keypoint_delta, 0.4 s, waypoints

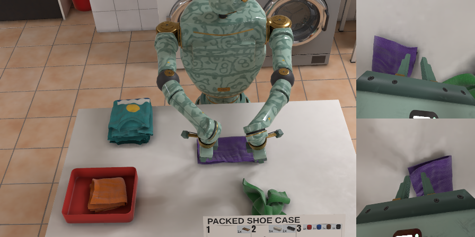R -6 1406 1193, -13 96 24, 3 -24 97, 28. L 218 1407 1172, 16 96 24, 4 23 -97, 28. Base. Camera 1455, -5 71 71, 100 8 0

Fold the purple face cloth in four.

R494476507512503486497503495 L515474506492503488492504498 B500500500
